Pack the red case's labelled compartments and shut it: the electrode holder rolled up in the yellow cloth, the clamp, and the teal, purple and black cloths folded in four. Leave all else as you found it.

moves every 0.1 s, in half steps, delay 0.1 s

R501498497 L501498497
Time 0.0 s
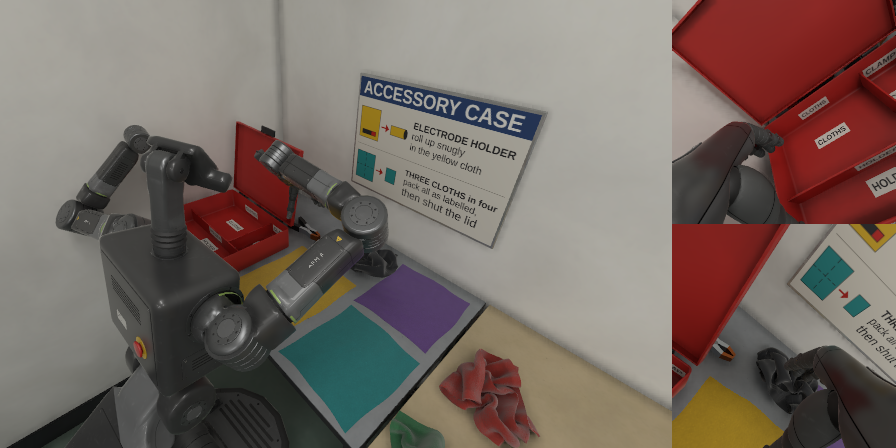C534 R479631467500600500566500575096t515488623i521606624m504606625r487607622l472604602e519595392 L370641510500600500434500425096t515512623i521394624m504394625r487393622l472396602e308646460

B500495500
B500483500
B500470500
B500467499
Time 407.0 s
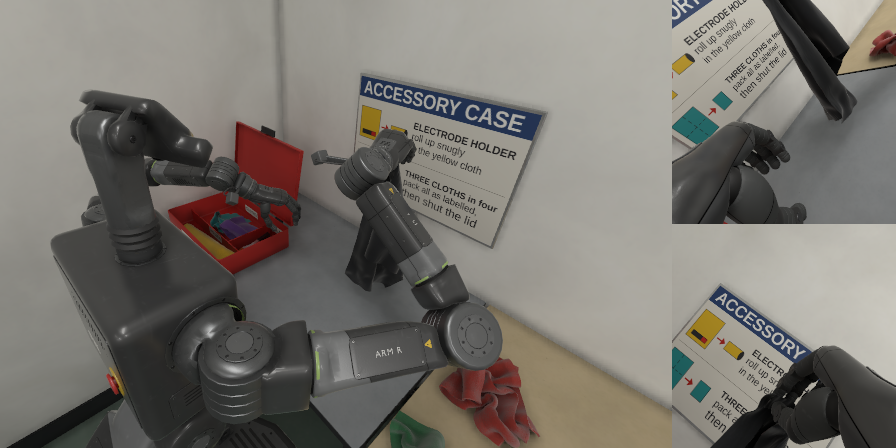C534 R533573427534567566531426560000t516543622i522558625m504559625r487554622l473556609e552605332 L466635450527596506406527479049t515485624i521421625m504421625r488420622l472418609e355606461

hold
hold
hold
hold
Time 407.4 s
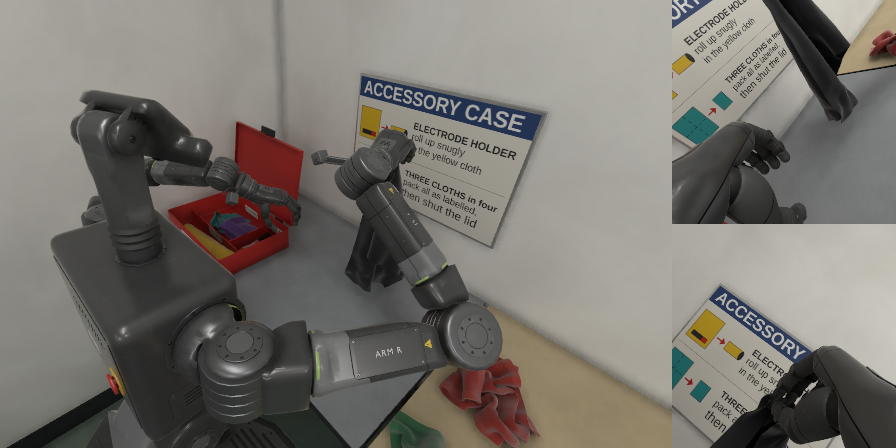C534 R533573427534567566531426560000t516543622i522558625m504559625r487554622l473556609e552605332 L466635450527596506406527479049t515485624i521421625m504421625r488420622l472418609e355606461

hold
hold
hold
hold
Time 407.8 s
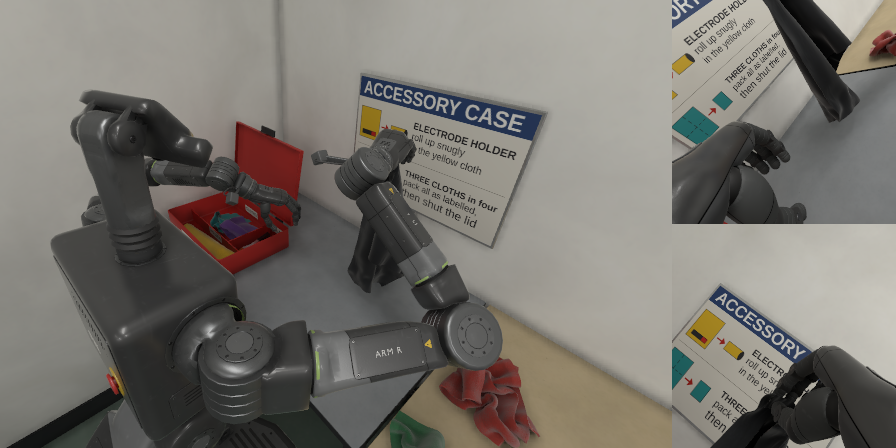C534 R533573427534567566531426560000t516543622i522558625m504559625r487554622l473556609e552605332 L466635450527596506406527479049t515485624i521421625m504421625r488420622l472418609e355606461

hold
hold
hold
hold
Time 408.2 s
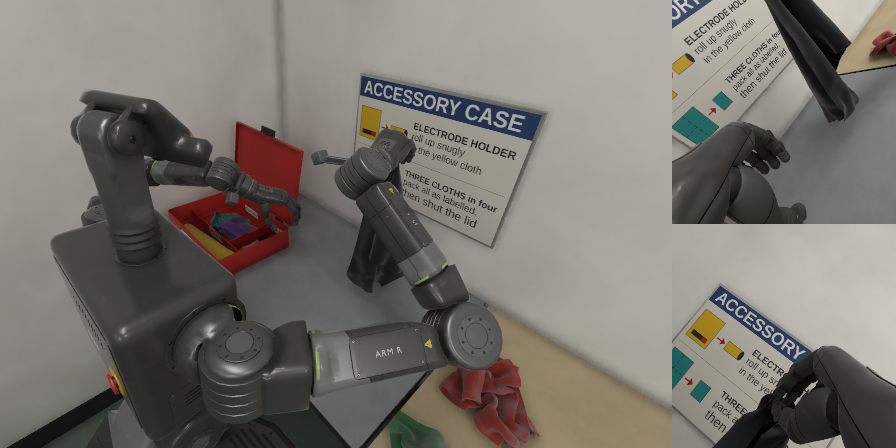C534 R533573427534567566531426560000t516543622i522558625m504559625r487554622l473556609e552605332 L466635450527596506406527479049t515485624i521421625m504421625r488420622l472418609e355606461

hold
hold
hold
hold
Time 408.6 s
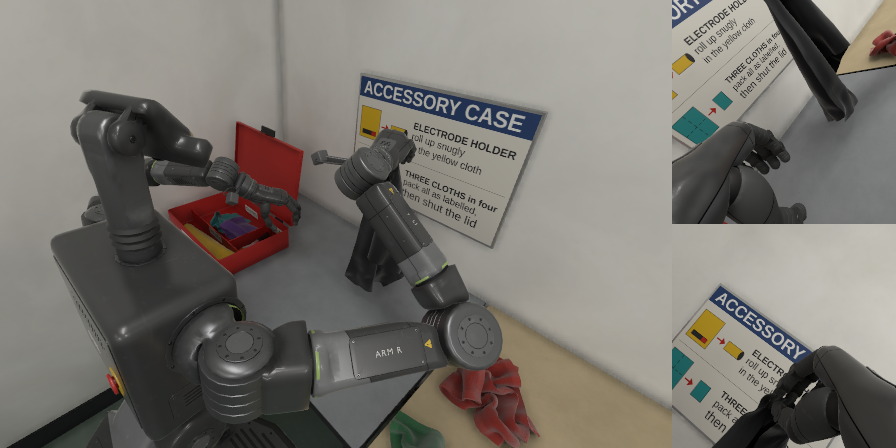C534 R533573427534567566531426560000t516543622i522558625m504559625r487554622l473556609e552605332 L466635450527596506406527479049t515485624i521421625m504421625r488420622l472418609e355606461

hold
hold
hold
hold
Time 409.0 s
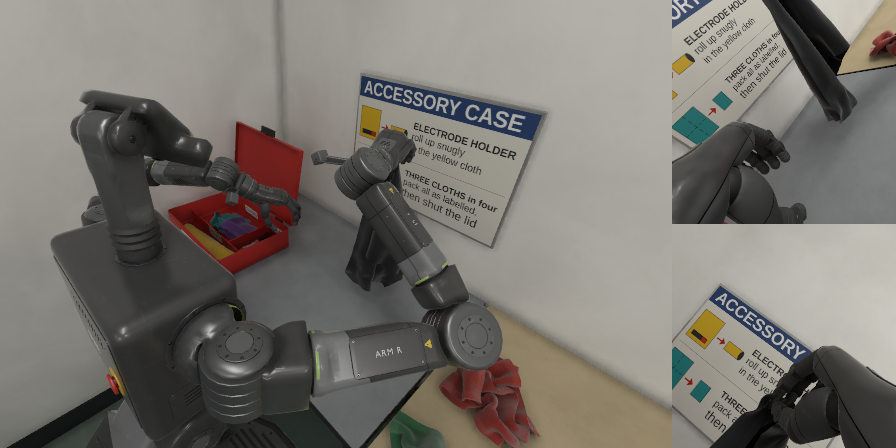C534 R533573427534567566531426560000t516543622i522558625m504559625r487554622l473556609e552605332 L466635450527596506406527479049t515485624i521421625m504421625r488420622l472418609e355606461

hold
hold
hold
hold
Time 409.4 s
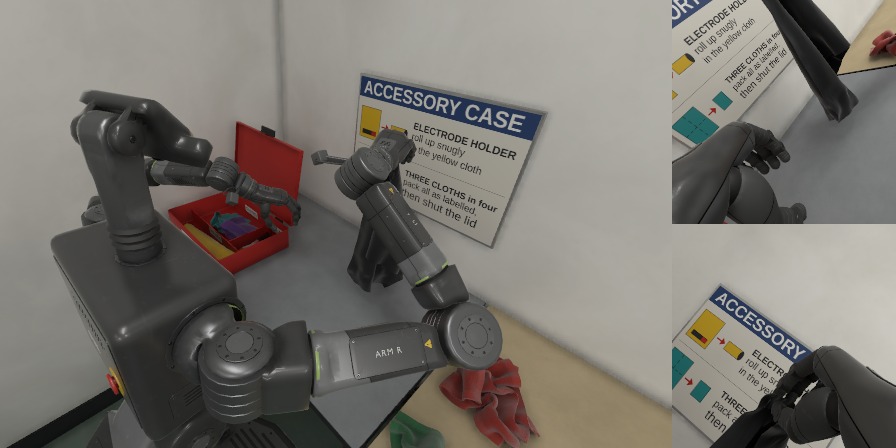C534 R533573427534567566531426560000t516543622i522558625m504559625r487554622l473556609e552605332 L466635450527596506406527479049t515485624i521421625m504421625r488420622l472418609e355606461

hold
hold
hold
hold
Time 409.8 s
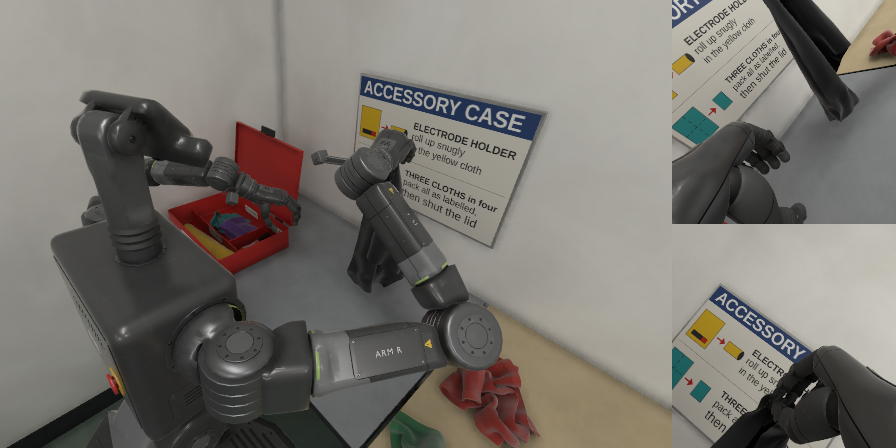C534 R533573427534567566531426560000t516543622i522558625m504559625r487554622l473556609e552605332 L466635450527596506406527479049t515485624i521421625m504421625r488420622l472418609e355606461

hold
hold
hold
hold
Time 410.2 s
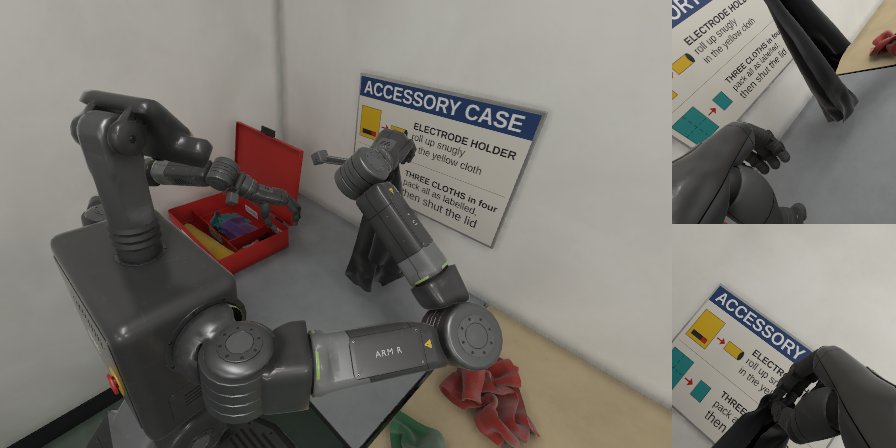C534 R533573427534567566531426560000t516543622i522558625m504559625r487554622l473556609e552605332 L466635450527596506406527479049t515485624i521421625m504421625r488420622l472418609e355606461

hold
L506500499496498498500
L513504499490496499500
L523508500485494498500
L529510499479492496500
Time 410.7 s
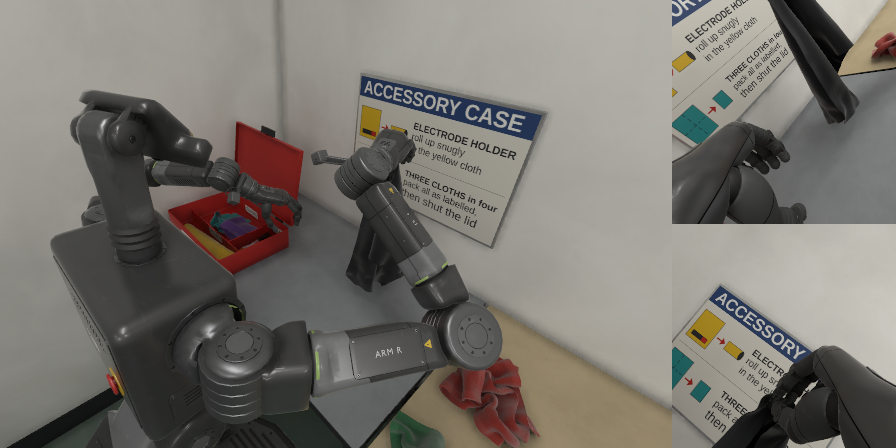C534 R533573427534567566531426560000t516543622i522558625m504559625r487554622l473556609e552605332 L468636450527596503407527477049t515485624i521421625m504421625r488420622l472418609e356607462

L535512500476490496500
L538512501475490494500
L538514501474490495500
L535514500474490495500
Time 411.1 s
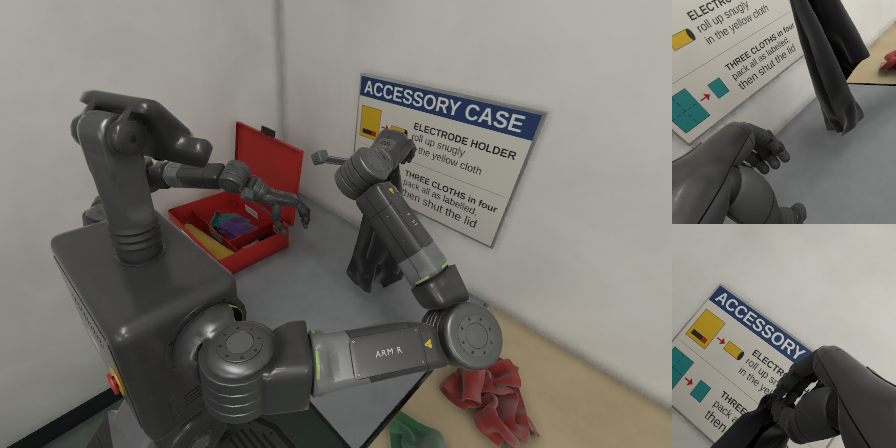C534 R533573427534567566531426560000t516543622i522558625m504559625r487554622l473556609e552605332 L476639450531594487410525465049t515485624i521421625m504421625r488420622l472418609e363611464

L535514500475490494500
L536514502475490494500
L538514501474492495500
L537514499474490495500e526512505
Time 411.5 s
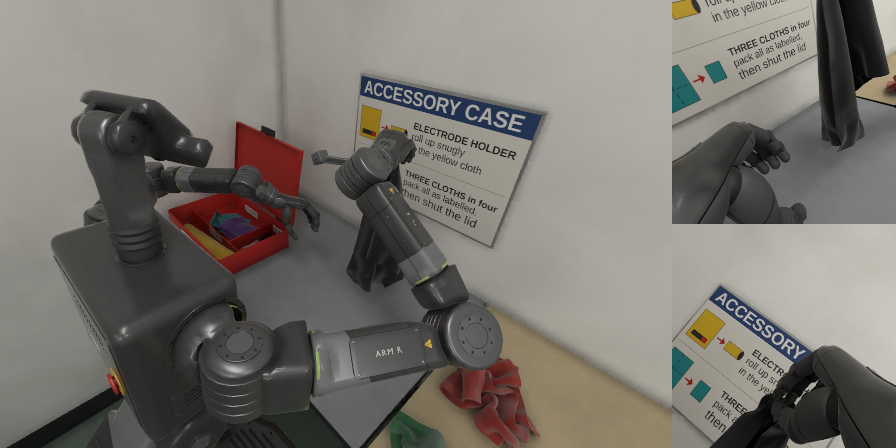C534 R533573427534567566531426560000t516543622i522558625m504559625r487554622l473556609e552605332 L484642450536589472413521455049t515485624i521421625m504421625r488420622l472418609e368615465

L537514499475490494500
L535514500475490494500
L535516500474490495500
L537514499474490495500
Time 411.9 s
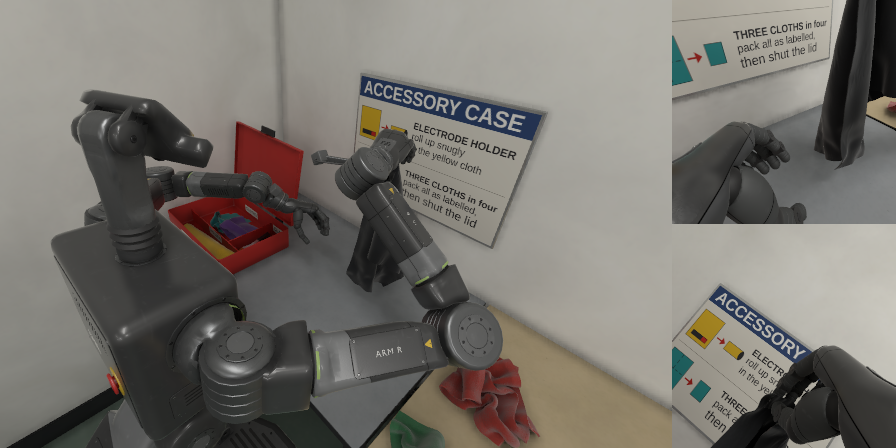C534 R533573427534567566531426560000t516543622i522558625m504559625r487554622l473556609e552605332 L492645450541581458417514446049t515485624i521421625m504421625r488420622l472418609e374618466

L538514501474490495500
L535514500475490494500
L532514499476492496500
L531512500478492495500
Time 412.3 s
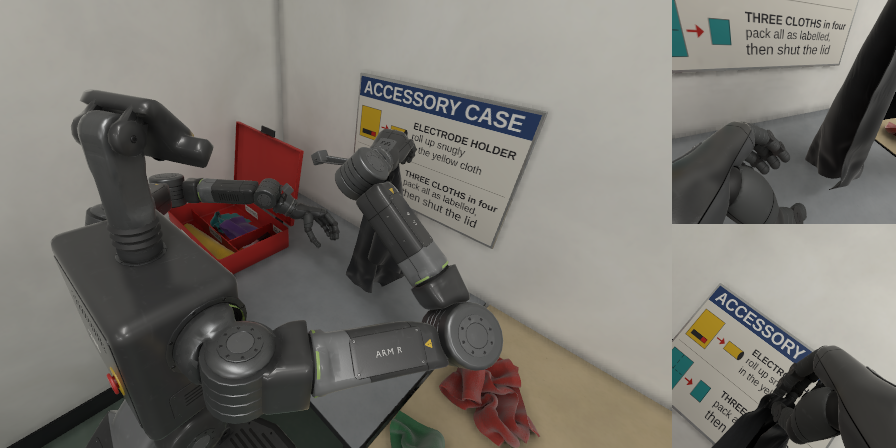C534 R533573427534567566531426560000t516543622i522558625m504559625r487554622l473556609e552605332 L500649449547570446421506438049t515485624i521421625m504421625r488420622l472418609e380623466

L525510499482492497500
L520508498486494497500
hold
L502500499
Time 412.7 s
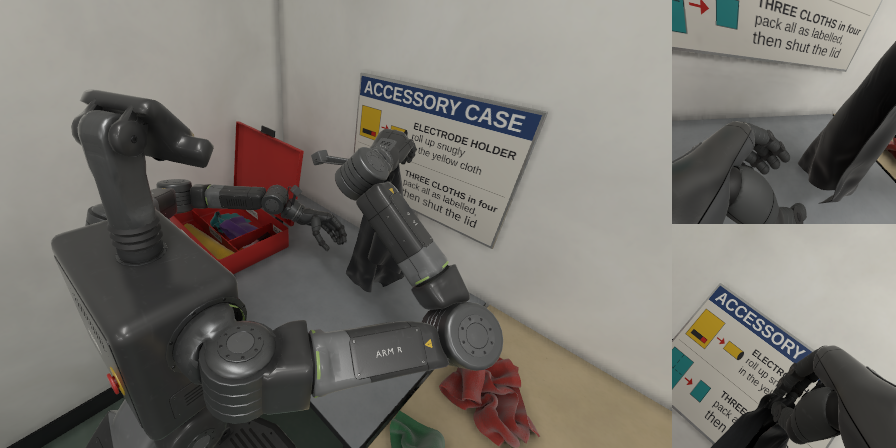C534 R533573427534567566531426560000t516543622i522558625m504559625r487554622l473556609e552605332 L505650449551562441424500435049t515485624i521421625m504421625r488420622l472418609e383625465

hold
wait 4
L503500493
L509504488i500501500m500501500l500501500
L514508480501502502500
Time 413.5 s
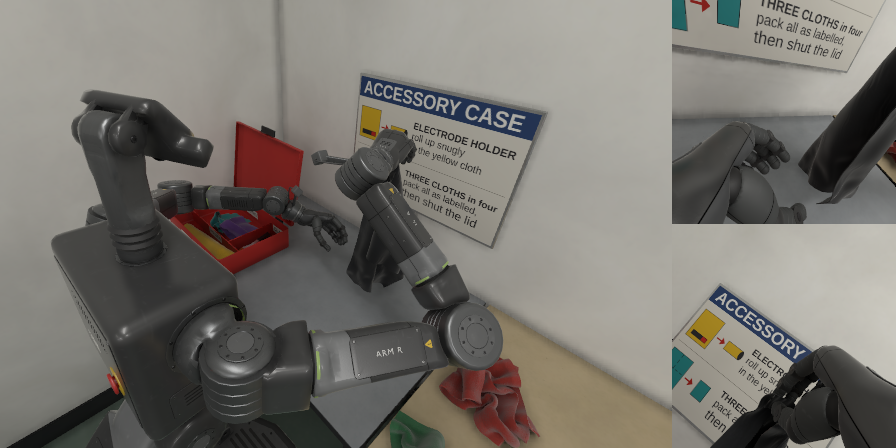C534 R533573427534567566531426560000t516543622i522558625m504559625r487554622l473556609e552605332 L506651449551562441424500435049t515485624i521421625m504421625r488420622l472418609e384626465

L517510478t500499500i499500500m501500500r500501500
L519512474503502501500i500501500m500501500
L521514473m500500501r500502500l500501500
L521514473501502502500t500495500i500503500m500501500r500501500
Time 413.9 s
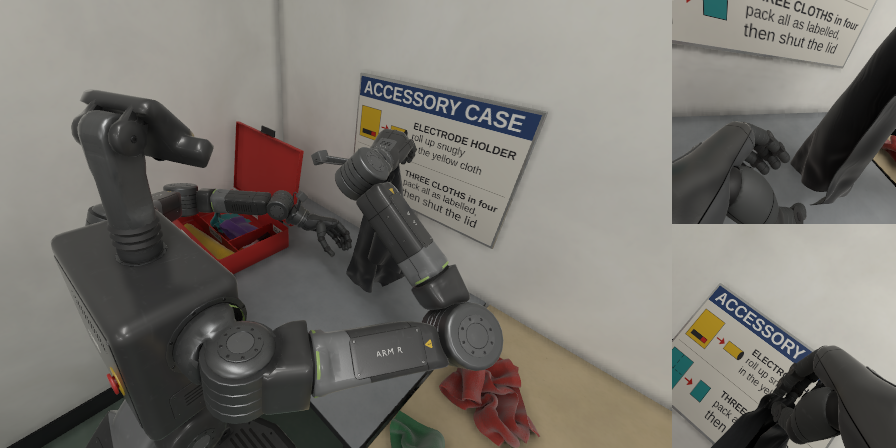C534 R533573427534567566531426560000t516543622i522558625m504559625r487554622l473556609e552605332 L509653445550563440424500436048t515484624i521422625m504421625r488421622l472419609e387628465

L521514473501502502500t500499501i500501500m500501500r500501500l500501500
L522514470t500496500i500502500m500502499
L520514471503502501500t499500500i500501500m500501500r500501500l500501500e527508495
L521514473t500501500i500501500m500501500
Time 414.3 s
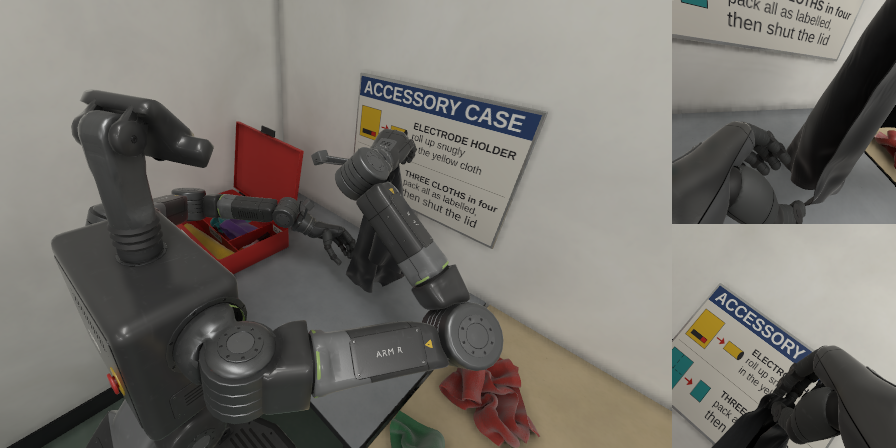C534 R533573427534567566531426560000t516543622i522558625m504559625r487554622l473556609e552605332 L514657439549564440423500437043t515481624i521424625m504423625r488422622l472420609e394632463

L521514473i500499500
L518518473t500501500i500499500
L517520474
L516522476
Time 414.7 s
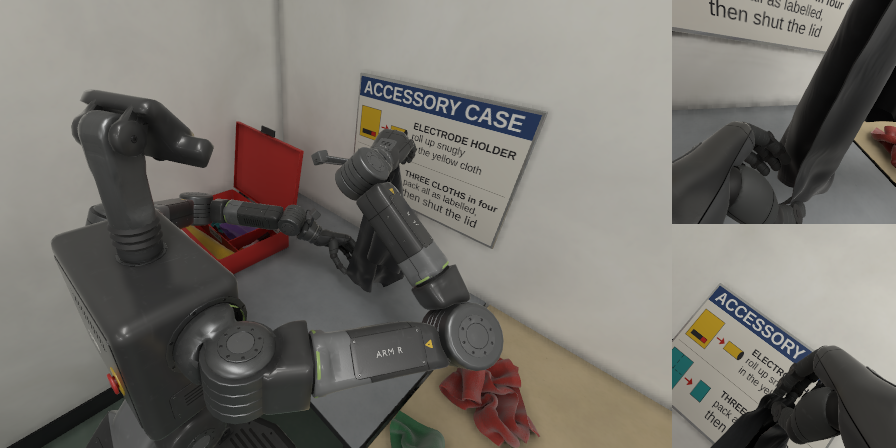C534 R533573427534567566531426560000t516543622i522558625m504559625r487554622l473556609e552605332 L519661433548564440422500437044t515483624i521424625m504424625r488423622l472421609e399635461

L516522476
L514520477
L512520477
L510514482
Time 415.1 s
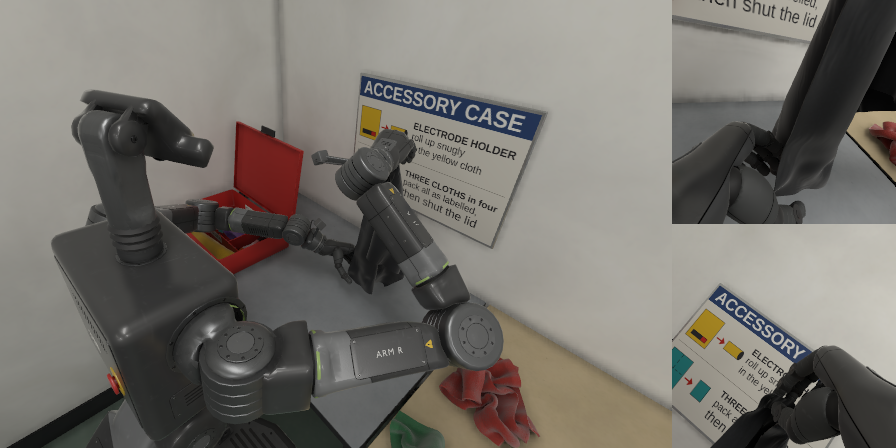C534 R533573427534567566531426560000t516543622i522558625m504559625r487554622l473556609e552605332 L522665429548564440422500437044t515482624i521423625m504424625r488423622l472421609e402638459

L508510486
L503504493
hold
L497498499500502500500
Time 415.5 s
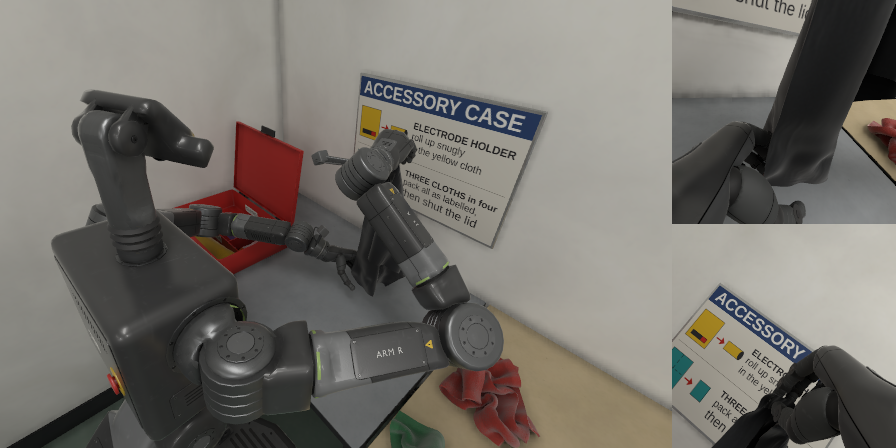C534 R533573427534567566531426560000t516543622i522558625m504559625r487554622l473556609e552605332 L524668427548564440422500437044t515482624i521423625m504424625r488423622l472421609e404641458

hold
hold
hold
hold
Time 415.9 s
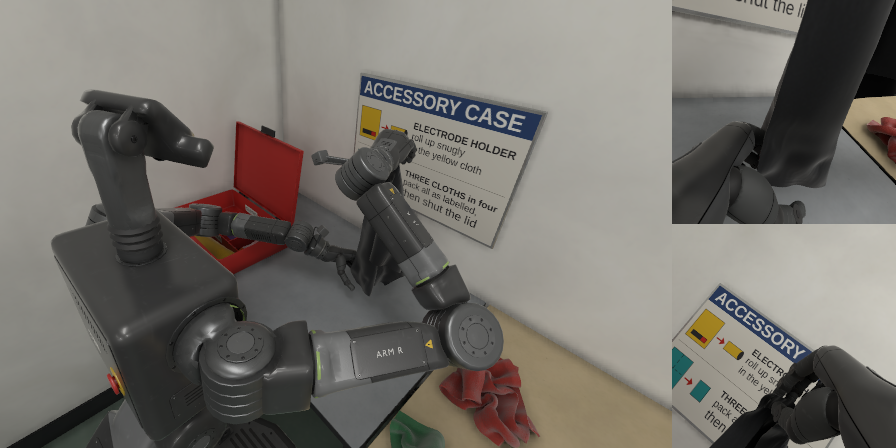C534 R533573427534567566531426560000t516543622i522558625m504559625r487554622l473556609e552605332 L524668427548564440422500438044t515482624i521423625m504424625r488423622l472421609e404640458

hold
hold
hold
hold
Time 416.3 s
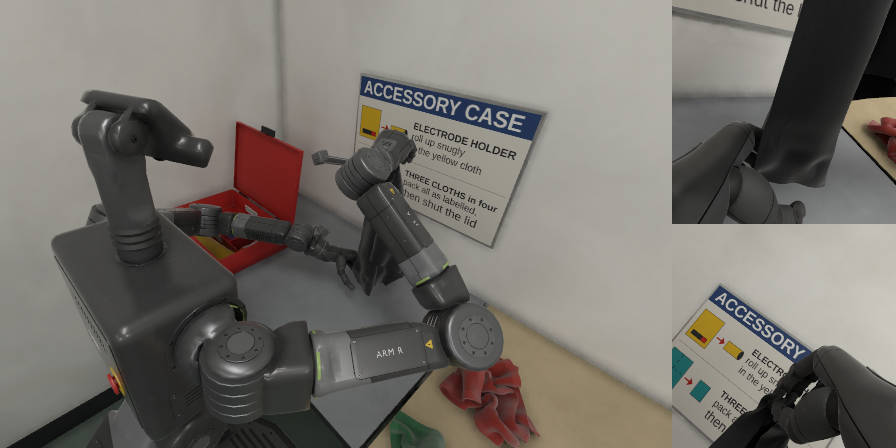C534 R533573427534567566531426560000t516543622i522558625m504559625r487554622l473556609e552605332 L524668427548564440422500438044t515482624i521423625m504424625r488423622l472421609e404640458

L499496498t500499500i500501500r500505500l500505500
L497494499t500494500i500503500m500502500r500506500l500506500
L497492499t500498500i500502500r500502500l500501500
L497492502t500496500i500505500m500505500r500505500l500504500
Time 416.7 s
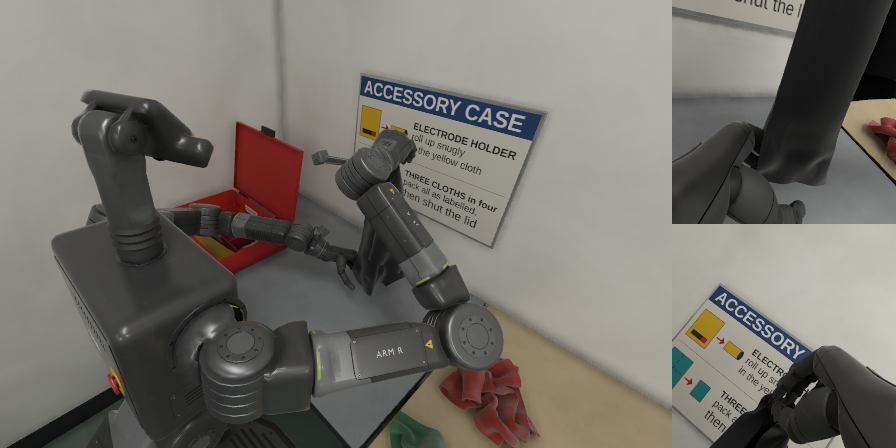C534 R533573427534567566531426560000t516543622i522558625m504559625r487554622l473556609e552605332 L523668427548564440422500438040t515480624i521425625m504425625r488428622l472426609e404640458

Lt500496500i500505500m500505500r500505500l500505500
L497494499i500505500m500505500
Lt500496500i500504500m500505500
L497496499t500496500i500505500m500505500r500504500l501504500
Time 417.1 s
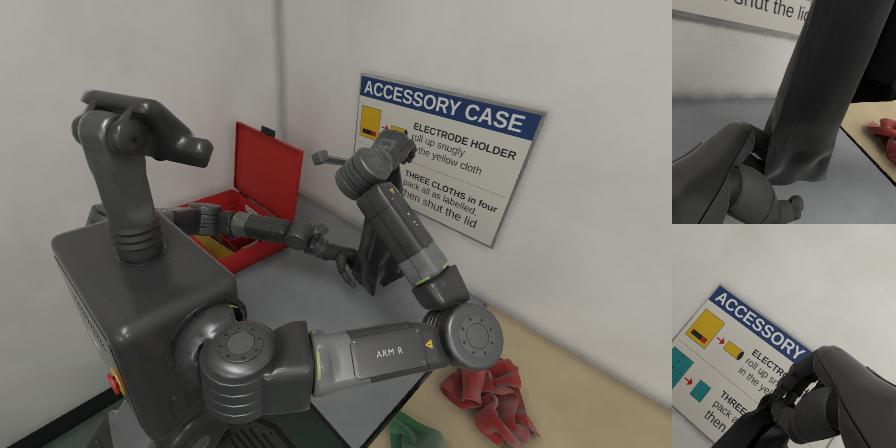C534 R533573427534567566531426560000t516543622i522558625m504559625r487554622l473556609e552605332 L523667427548564440422500438031t515476624i521430625m504430625r488432622l472430609e404640458

Lt500496500i500505500m500505500
Lt500496500
Lt500495499r500505500l500505500
Lt499499500r499500500l500501500
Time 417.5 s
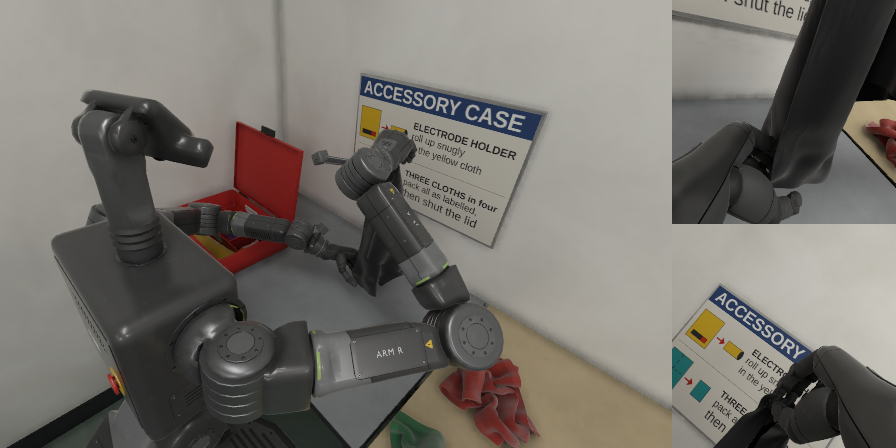C534 R533573427534567566531426560000t516543622i522558625m504559625r487554622l473556609e552605332 L523667427548564440422500438021t516472624i521436625m504435625r488436622l473433609e404640458

Lt500496499i500503499m500501499r500504500l500504500
Lt500492498i500505499m500503499r500504500l500504500
Lt500498500i500503500m500503500r500501500l500501500
Lt500497499i500501500m500501500r500502500l500502500
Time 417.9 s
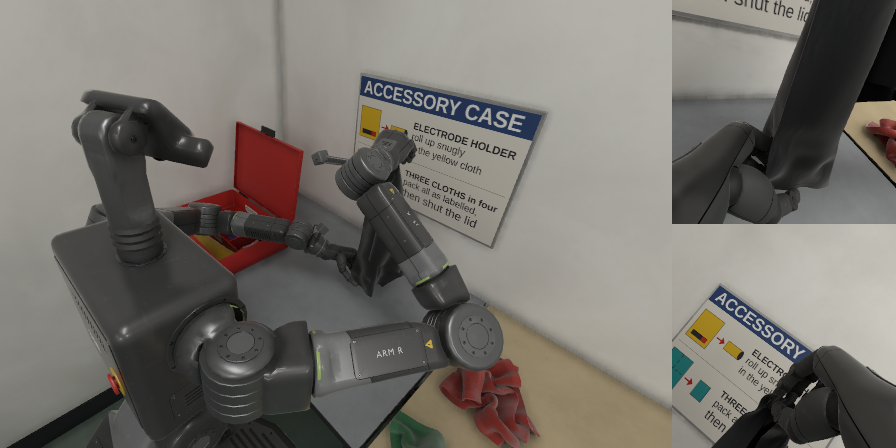C534 R533573427534567566531426560000t516543622i522558625m504559625r487554622l473556609e552605332 L523667427548564440422500438014t515467623i521439625m504437624r487440622l473438609e404640458

Lt500503502i500499501m500500501r500498500l500498500
Lt500499500i500501500r500503500l500503500
Lt501492498i500505499m500503500
Lt500498500i500503500m500504500r500502500l500502500
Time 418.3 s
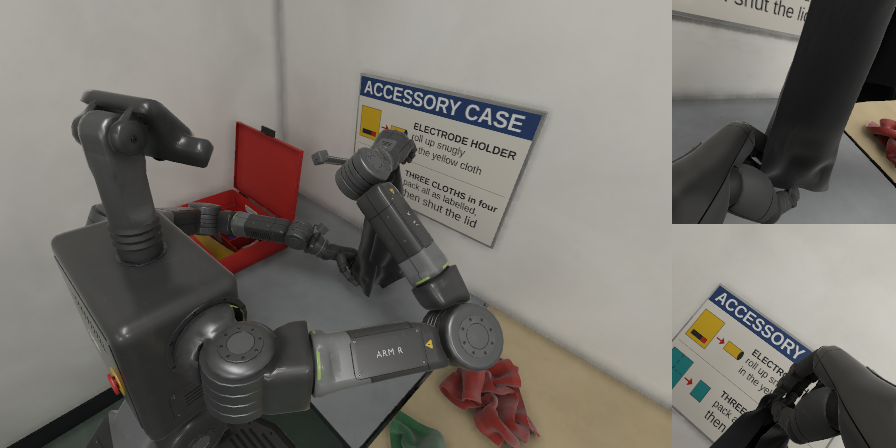C534 R533573427534567566531426560000t516543622i522558625m504559625r487554622l473556609e552605332 L523667427548564440422500438012t515466624i521439625m504438625r487440622l472438609e404640458

Lt500497500i500501500m500501500r500502500l500502500
Lt500492498i500504499m500502499r500503500l500502500
Lt501483494i499509497m500504498l500503500
Lm500505498r500503500
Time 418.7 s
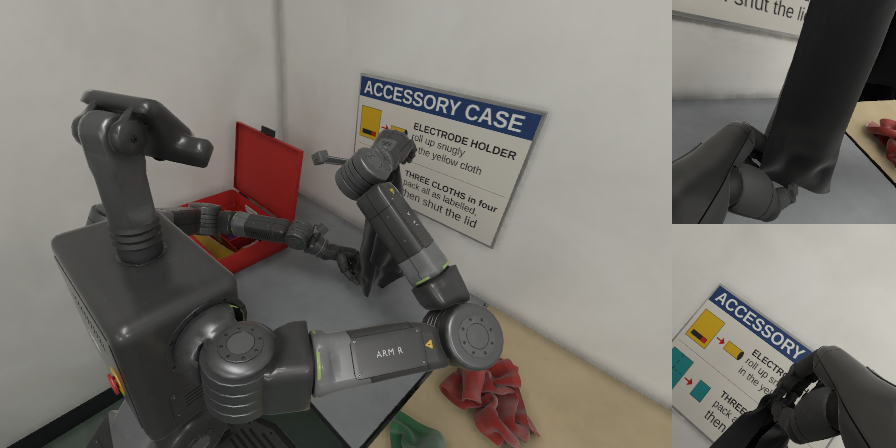C534 R533573427534567566531426560000t516543622i522558625m504559625r487554622l473556609e552605332 L523667427548564440422500438003t516460623i521443625m504441625r487444622l472442609e404640458

Ll500502500
Lt502488495i500509497m500504499
Ll500501500
Lt502487495r500501500l500501500
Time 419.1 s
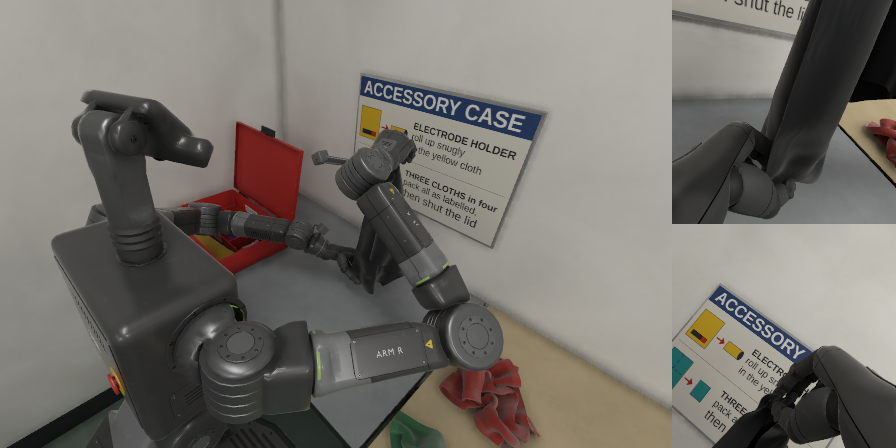C534 R533573427534567566531426560000t516543622i522558625m504559625r487554622l473556609e552605332 L523667427548564440422500438000t515457622i521443625m504443624r487447622l472444609e404640458

Li500510497l500501500
Lm500504498
Lr500501500l500501500
Lt501486494i499511496
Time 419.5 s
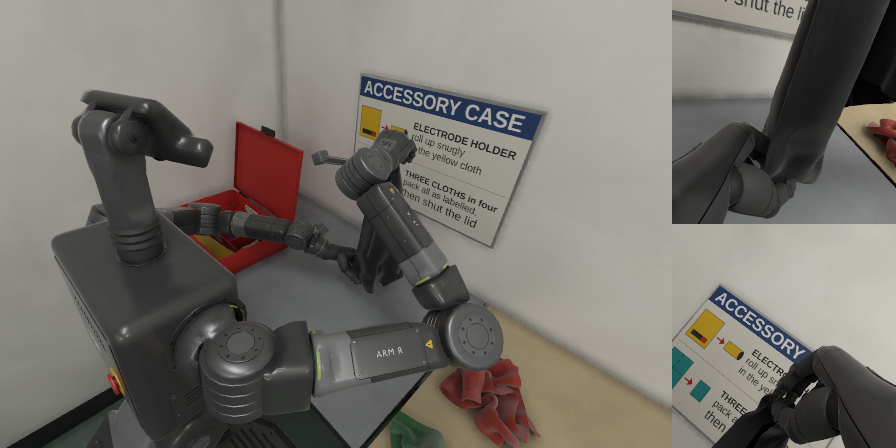C534 R533573427534567566531426560000t516543622i522558625m504559625r487554622l473556609e552605332 L523667427548564440422500438000t516457622i522443625m504444624r487447622l472445609e404640458

hold
hold
hold
R503502498501498502500 L494490506503498501500
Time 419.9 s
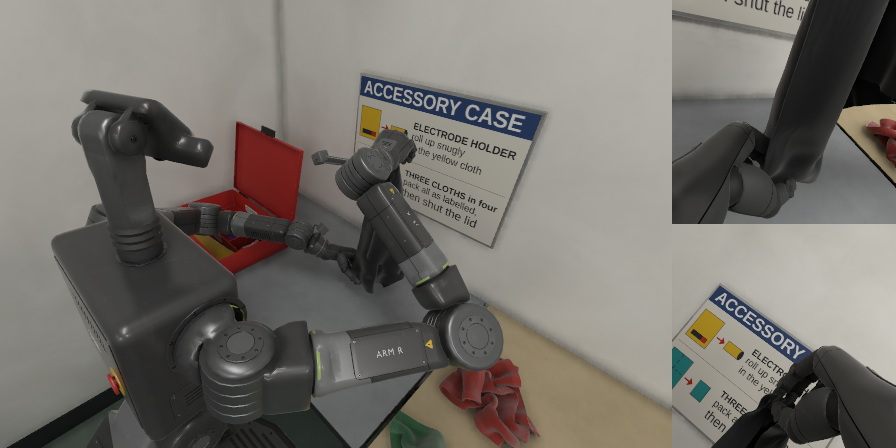C534 R533573427534567566531426560000t516543622i522558625m504559625r487554622l473556609e552605332 L523667427548564440422500438000t516457622i522443626m504444624r487448622l472446609e404640458

R508508498500498504500 L492482514508496502500
R513516494500498507500 L488474523512496504500
R517520494498498508500 L486468527515496505500
R520524495496498509500 L482462532516496504500e490466518
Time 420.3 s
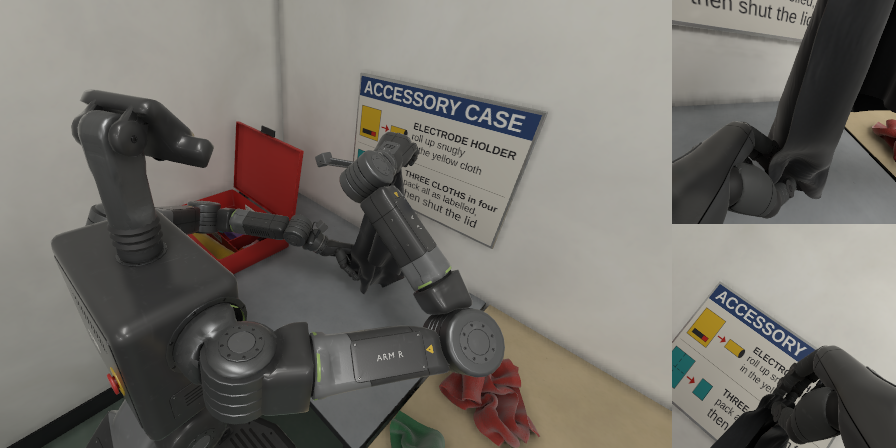C534 R536576427531568566533427560000t516543622i522558625m504559625r487554622l473556609e552608329 L522663431548569445423502436000t516457622i522443626m504444624r487448622l472446609e402636460

R522526494497498511500 L480460533518496503500e490464518
R523526495497498511500 L481460535519494505500e489466516
R523526495499498510500 L481462535518494506500e492466514
R522526494499498510500 L482460536518494506500
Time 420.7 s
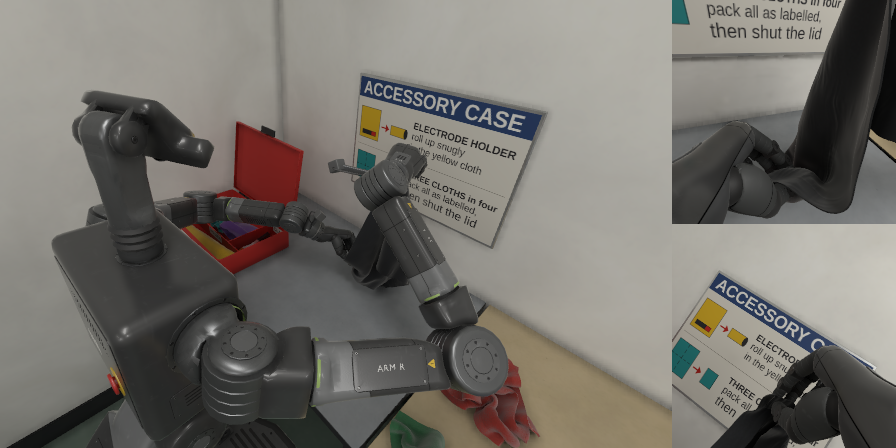C534 R540581426525572565537431562001t516543622i522558625m504559625r487554622l473556609e553611325 L518657437547576455425508434000t516457622i522443626m504444624r487448622l472446609e401631463

R524528493497498511500 L481460535519494505500
R525526494497498511500 L481460535519494505500
R523526495497498511500 L479460536518494506500
R522526494497498511500 L481460535518496506500
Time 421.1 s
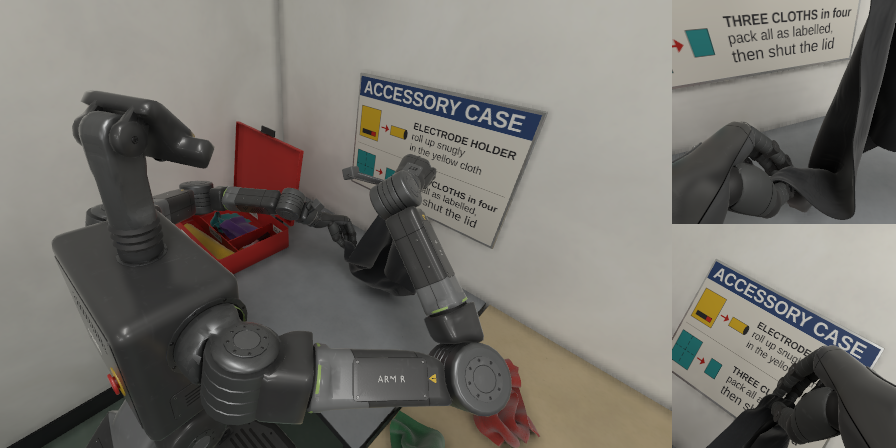C534 R545587425518574564541435564001t516543622i522558625m504559625r487554622l473556609e553614320 L515649446546583468428514432000t516457622i522443626m504444624r487448622l472446609e399624465

R522528494497498511500 L481460535520496506500
R525528494499498510500 L481462535520494506500
R523526495499496510500 L481462535519494505500
R525526494497496511500 L481462535518494506500
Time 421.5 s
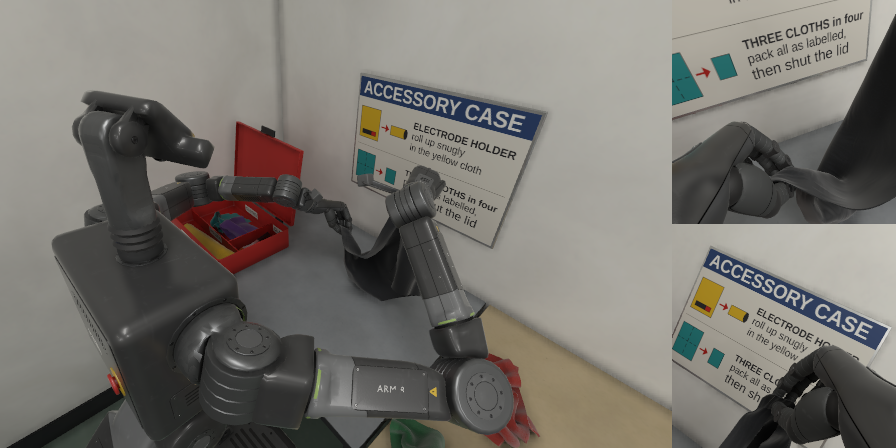C534 R550594424510577563545440566001t516543622i522558625m504559625r487554622l473556609e553618315 L511641455543589483430521432000t516457622i522443626m504444624r487448622l472446609e397617467

R522526494497498511500 L481460535518494506500
R522528494497498511500 L481460535519494505500
R525528494497498511500e499504479 L479462536519494505500e490468503
R525526494497498511500 L481462535519494505500
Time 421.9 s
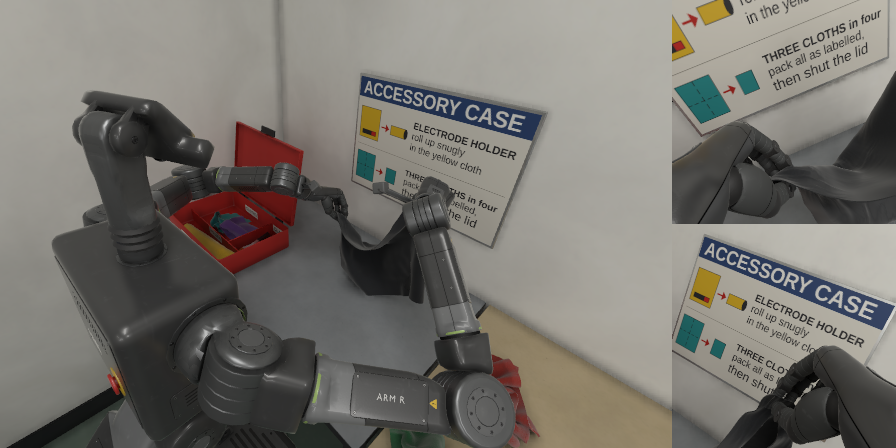C534 R555601423503578562549445568001t516543622i522558625m504559625r487554622l473556609e552620311 L507633463540592497432527432000t516457622i522443626m504444624r487448622l472446609e395611468

R523526495497498511500 L481460535519494505500
R523528495499498510500 L481462535519494505500
R523528495499498510500 L481462537518494506500
R523528495497498511500 L482462536518494506500
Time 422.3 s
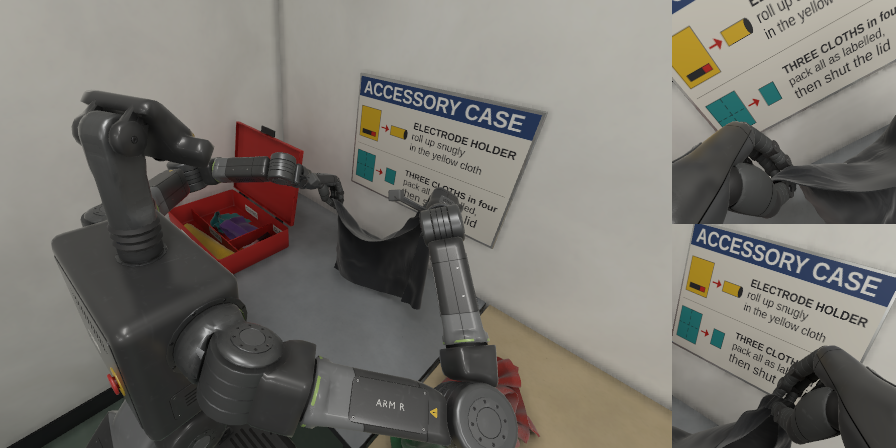C534 R560606422496579561551449569001t516543622i522558625m504559625r487554622l473556609e552621308 L504627470537592509434533433000t516457622i522444625m504444624r487448622l472446609e394607469

R522526494497498511500 L481462535519494505500
R522524494499498510500 L482464532519494505500
R520522495498498508500 L483468529516496504500
R516518495497498507500 L487474524512496504500
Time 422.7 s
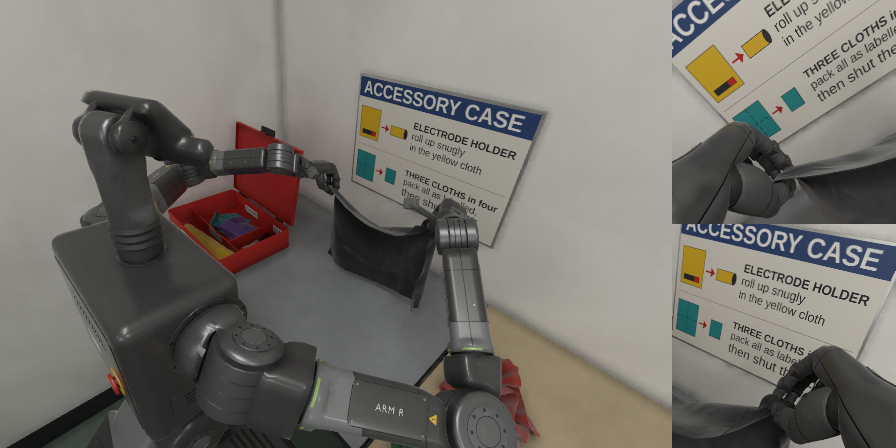C534 R565612421489580560554454571001t516543622i522558625m504559625r487554622l473556609e551623306 L500619478533592523435539435000t516457622i522444625m504444624r487448622l472446609e393603469

R510514497499498505500 L490480518509496504500
R503506498 L494488509505498501500
hold
hold
